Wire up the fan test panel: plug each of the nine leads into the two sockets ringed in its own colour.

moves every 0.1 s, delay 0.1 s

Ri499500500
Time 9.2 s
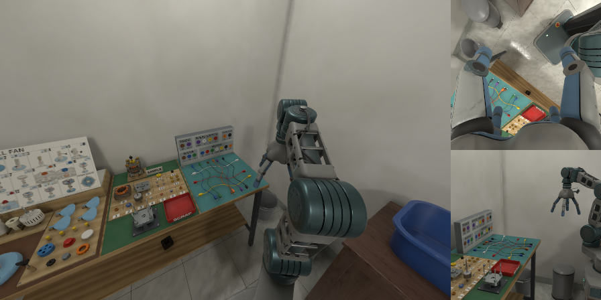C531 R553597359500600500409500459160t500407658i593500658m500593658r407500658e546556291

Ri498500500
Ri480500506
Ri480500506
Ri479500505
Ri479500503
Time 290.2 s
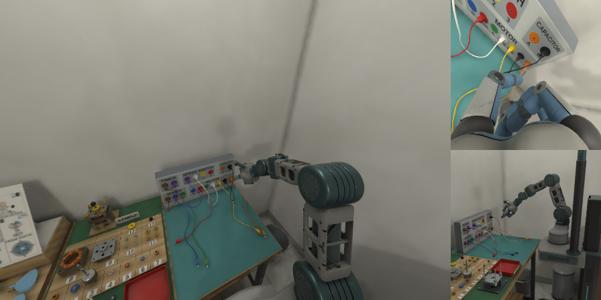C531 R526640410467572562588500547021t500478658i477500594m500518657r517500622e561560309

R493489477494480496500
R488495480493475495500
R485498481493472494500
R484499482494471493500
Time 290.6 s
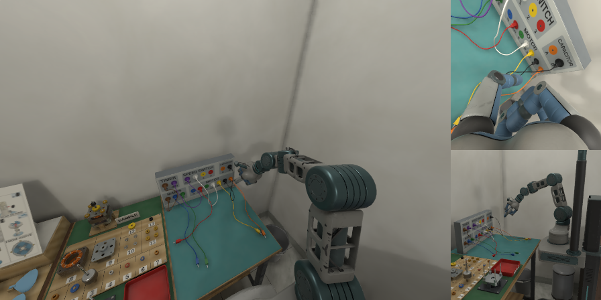C531 R522636400456578544571499571021t500478658i477500594m500518657r517500622e564559306

R483500482494470493500
R482501482496470494500
R482504482497470495500
R482506481498470497500
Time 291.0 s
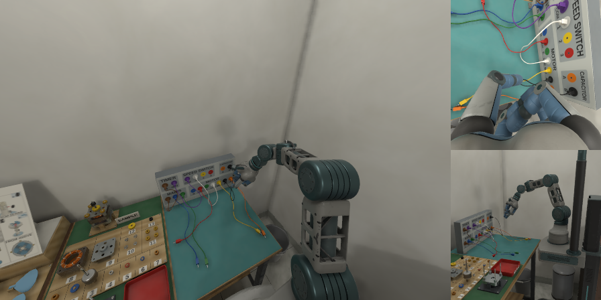C531 R515636392451585520536499593021t500478658i477500594m500518657r517500622e563561314

R482509481499470498500
R482512480499470499500
R481515480500470499500e492515525
R481516480500470500500e490515525
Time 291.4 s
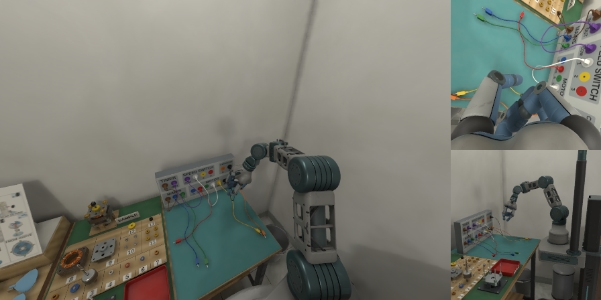C531 R508640383450587497493500600021t500478658i477500594m500518657r517500622e560564323

R482516480499470500500
R481516481499470500500
R480517481500470500500
R481516479500470500500
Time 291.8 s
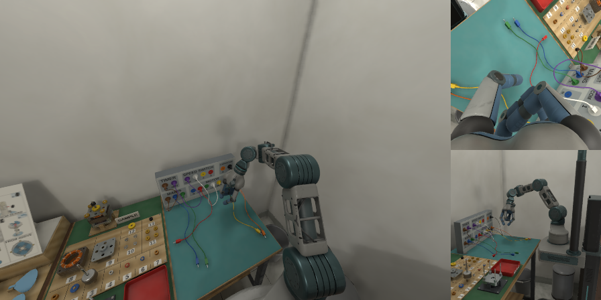C531 R500647374456587476452500588021t500478658i477500594m500518657r517500622e555570333

R480516479500470500500
R480516480499471500500
R480516480499471500500
R480515480499470501500
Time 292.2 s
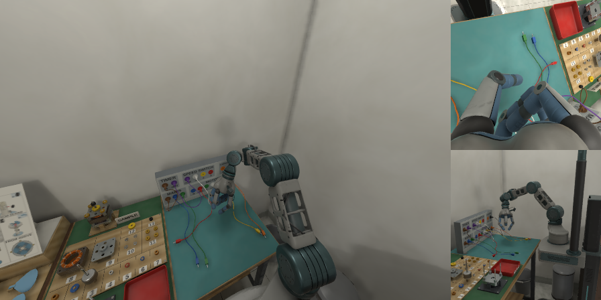C531 R492654365470586460420500560021t500478658i477500594m500518657r517500622e545575341

R479516479498470501500
R480516479498470500500e465509511
R480516479498471500500e463507509
R480515478497471500500e461507507
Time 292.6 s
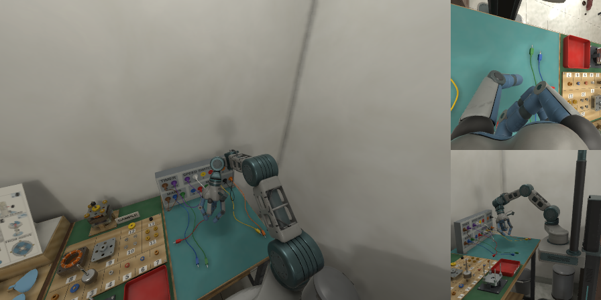C531 R485660357490585449402500520021t500478658i477500594m500518657r517500622e532580347

R480516479497471500500e459509506
R481514481497474500500
R484511484498478500500
R490508488498484499500
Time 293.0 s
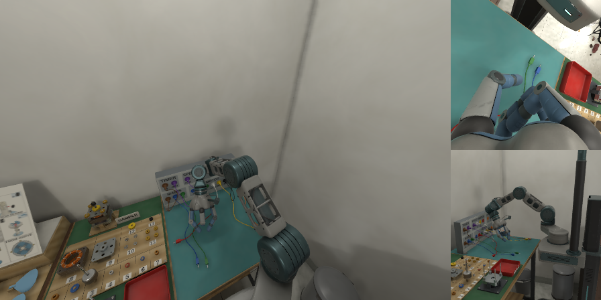C531 R477666348511583445402500481021t500478658i477500594m500518657r517500622e516583350

R493506492499490499500
R497503496500495500500
hold
hold
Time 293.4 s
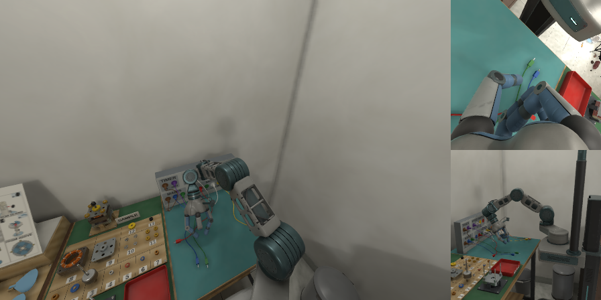C531 R475668345518582446405500468021t500478658i477500594m500518657r517500622e509586350

hold
hold
R501503495498500499500
R503507489496500499500
R506514480494500498500
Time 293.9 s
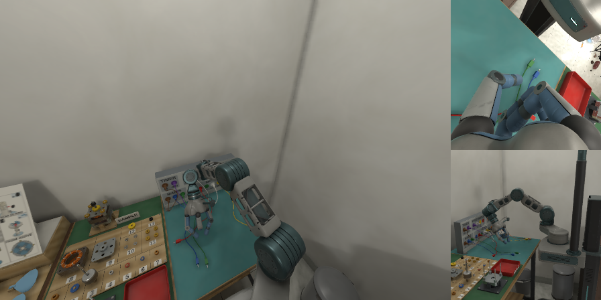C531 R475669345519582445405500468021t500478658i477500594m500518657r517500622e509586350

R509518472492499497500
R509522469491499497500
R508524471492499497500
R507525479495499498500
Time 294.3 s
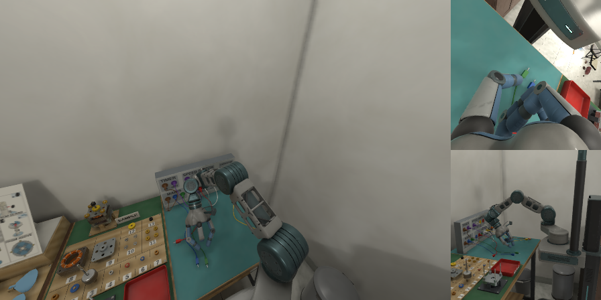C531 R478676334522575437406500467021t500478658i477500594m500518657r517500622e508591349

R505522486497500499500
R503516493
R501510498
R500505500
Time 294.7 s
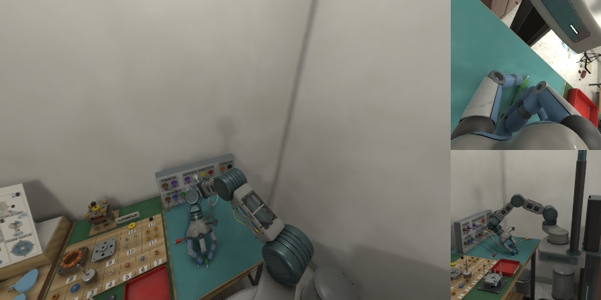C531 R480684327524570433406500466021t500478658i477500594m500518657r517500622e508597348

hold
hold
hold
Rt500506500m500492500
hold
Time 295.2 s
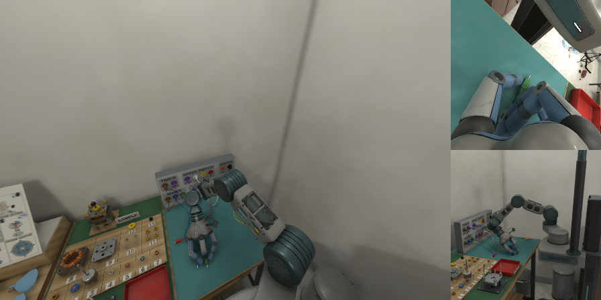C531 R480686328524571433406500467020t500478658i477500594m500518657r517500622e508598348

Rm500491499
hold
Rt500502499m500491497
Rt500503498m500489495
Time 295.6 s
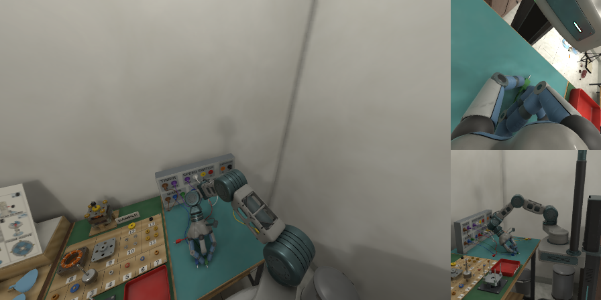C531 R480686328524571433406500467009t500483659i477500594m500511658r517500622e508598348

Rt500504497m500486493
Rt500506495m500486491
Rt500508495m500487492
Rt500511495m500489493
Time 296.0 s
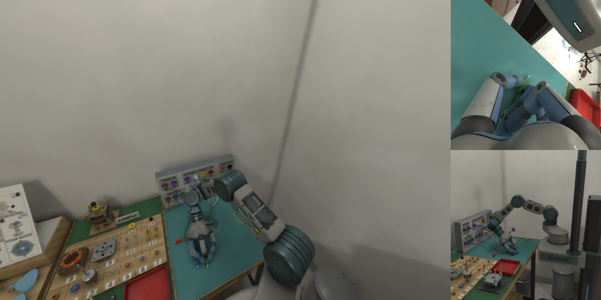C531 R480686327524571433406500466007t500481658i477500594m500508657r517500622e508598348

hold
hold
hold
R500496500
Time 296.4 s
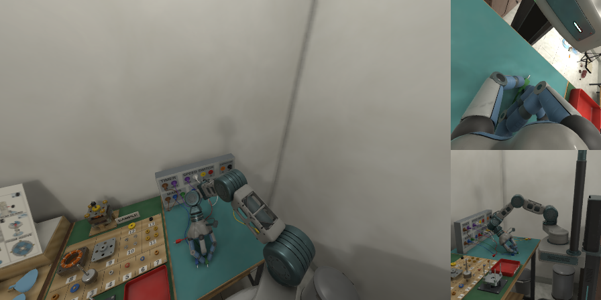C531 R480686328524571433406500467007t500483657i477500594m500509657r517500622e508598348

R500492500
R500486501
R500482503501502500500
R501480507502507501500
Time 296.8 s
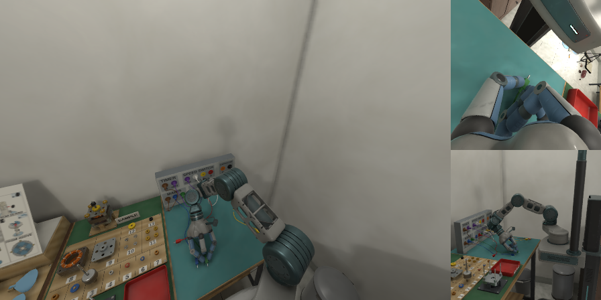C531 R480683328524571433406500466007t500483657i477500594m500509657r517500622e508595348

R502480510503513501500
R503482516504519501500e528486499
R504486520505523501500
R504489523506526500500
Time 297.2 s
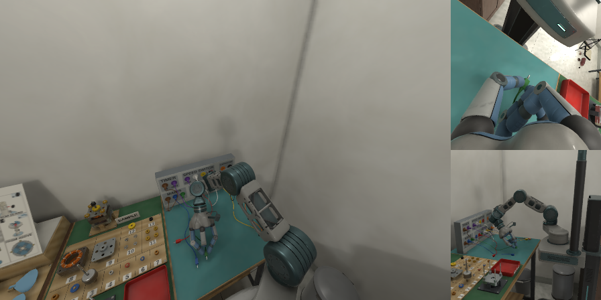C531 R481675332512574434401500483007t500483657i477500594m500509657r517500622e516588347

R504491523507528500500
R504492523506529499500
R506492522505529499500
R507492522504529499500
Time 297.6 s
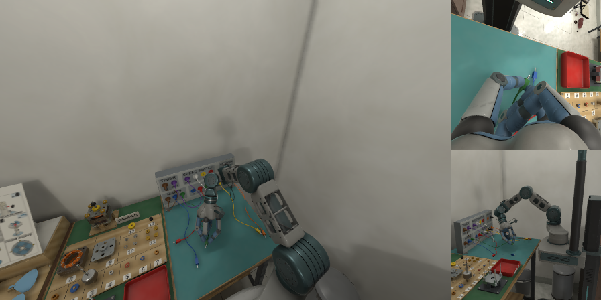C531 R482671341487580441402500522007t500483657i477500594m500509657r517500622e529582344

R507493521503529499500
R507493519502529499500
R508494519501529499500
R508494519501529499500
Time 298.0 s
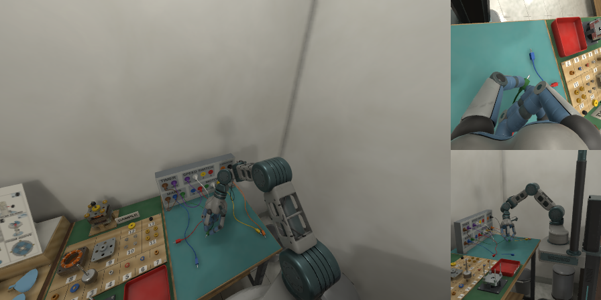C531 R484668351466582455420500560007t500483657i477500594m500509657r517500622e540576338

R508494519501529499500e521491479
R508494518501529500500
R509494517500529501500
R509496517500529502500
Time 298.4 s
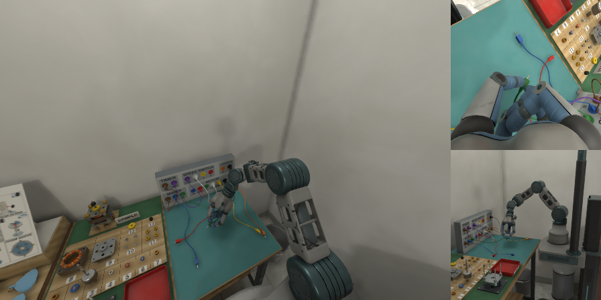C531 R487665359452583473452500588007t500483657i477500594m500509657r517500622e549572330

R508497517500529503500
R509497516500529504500
R510497516499529505500
R509498516500529505500
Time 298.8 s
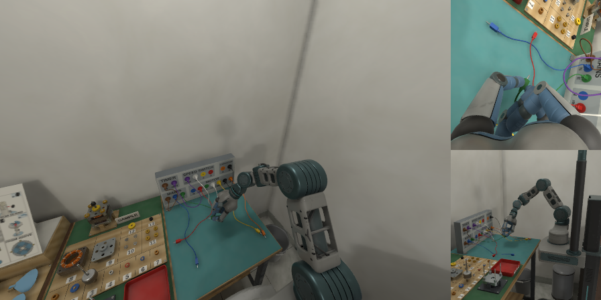C531 R490664367442581495492500600007t500484657i477500594m500509657r517500622e554568323

R509498516501529505500
R508498516502529504500
R507498517502529504500
R505499519502529504500
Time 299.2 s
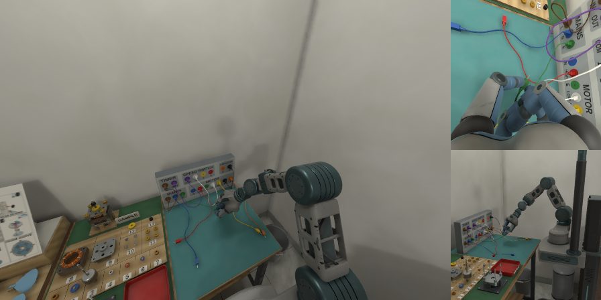C531 R494663374439577521533500594007t500484657i477500594m500509657r517500622e557565315

R503500521502529503500e490498488
R501501523502529502500e486499490
R499500525503528501500
R496500527503525501500
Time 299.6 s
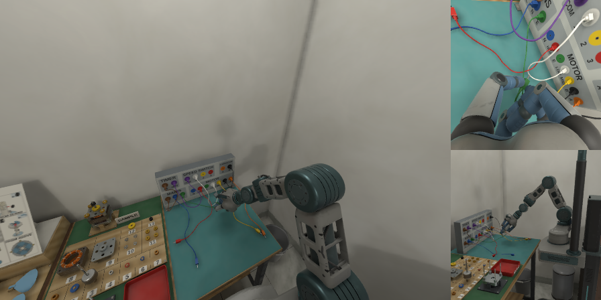C531 R496663384450573546569501573007t500484657i477500594m500509657r517500622e553564311

R492501529502521501500
R488502530502516500500
R484503530501511500500
R482504529501507500500
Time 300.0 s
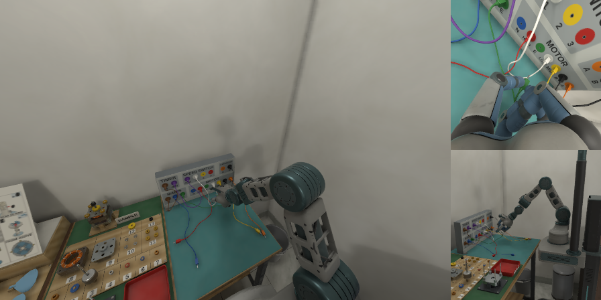C531 R494663396465571561587501549007t500484657i477500594m500509657r517500622e544565314

R480505528501504500500
R479506525501502499500
R479508521500501499500
R482508516500501500500
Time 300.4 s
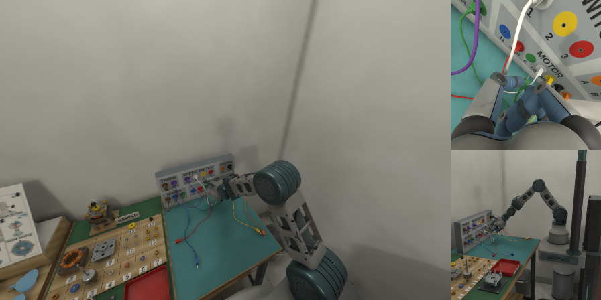C531 R486665407470570564591500542007t500484657i477500594m500509657r517500622e536570323

R485507511
R489505507
R493504505
hold
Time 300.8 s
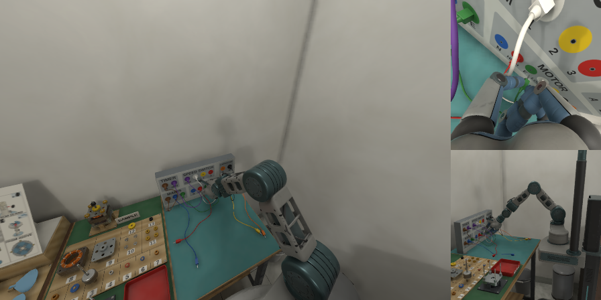C531 R480668413470570565591500542007t500484657i477500594m500509657r517500622e530573328

R499501500
hold
R500500500
hold
R499500502500501500500
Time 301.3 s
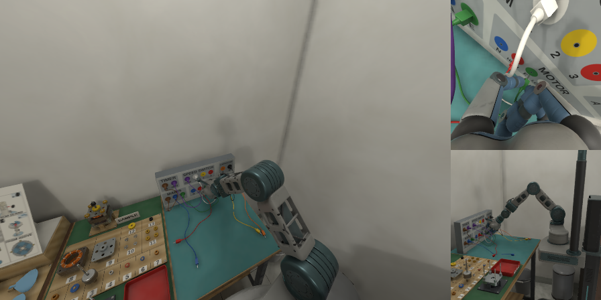C531 R479669413470570565591500542007t500484657i477500594m500509657r517500622e530574329

R497500504500502500500
R496500506501502500500e496505501
R496499506e497505501
R498499505500501500500
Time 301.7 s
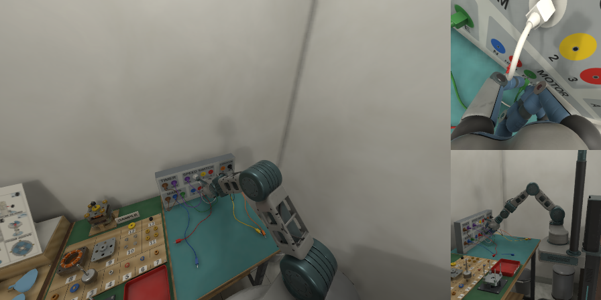C531 R478668415472570566592500540007t500484657i477500594m500509657r517500622e528574329

hold
hold
hold
R497501504
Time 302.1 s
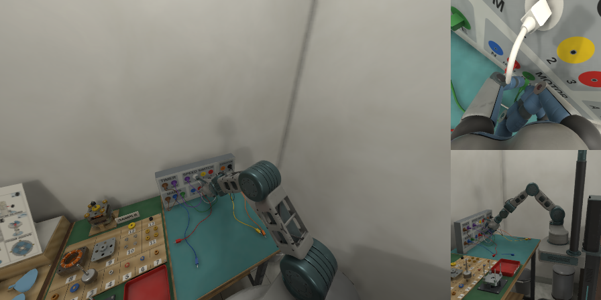C531 R477668416472570566592500539007t500484657i477500594m500509657r517500622e528575330

R496502508
R496502507
hold
hold
